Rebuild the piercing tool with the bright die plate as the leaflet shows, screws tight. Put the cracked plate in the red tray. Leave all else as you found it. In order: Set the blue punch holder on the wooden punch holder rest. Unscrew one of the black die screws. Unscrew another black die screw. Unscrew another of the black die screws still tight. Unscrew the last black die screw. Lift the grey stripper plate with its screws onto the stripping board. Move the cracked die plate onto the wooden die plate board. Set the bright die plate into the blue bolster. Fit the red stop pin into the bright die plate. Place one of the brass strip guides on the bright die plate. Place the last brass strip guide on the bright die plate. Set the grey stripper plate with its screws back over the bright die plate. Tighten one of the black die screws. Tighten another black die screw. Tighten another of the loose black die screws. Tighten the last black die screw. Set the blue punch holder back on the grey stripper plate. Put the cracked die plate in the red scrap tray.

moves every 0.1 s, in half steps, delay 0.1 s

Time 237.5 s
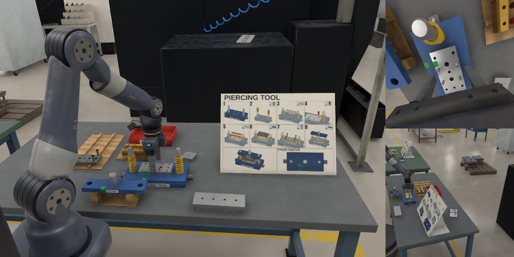C526 R459647487500600500511500599072e422533434

R477472575500500500460
R471488589500500500460
R470496591500500500460
R470500591500500500468
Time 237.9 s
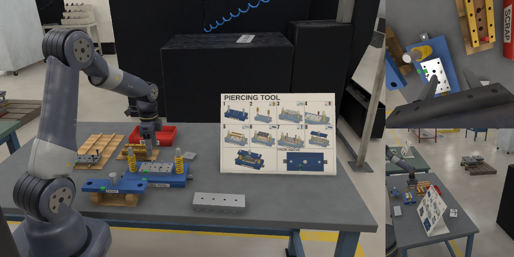C526 R454641503500600500511500599054e421536443

R470502591
R472504583
R475510573
R485520546
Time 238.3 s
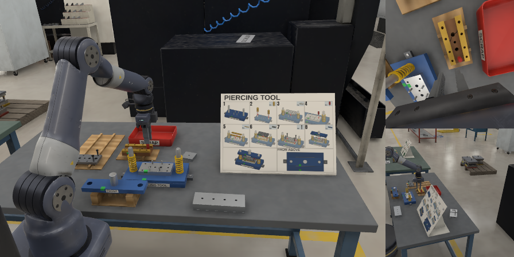C526 R448642522500600500511500599026e421544455

R493528521
R497518506
hold
R500498498
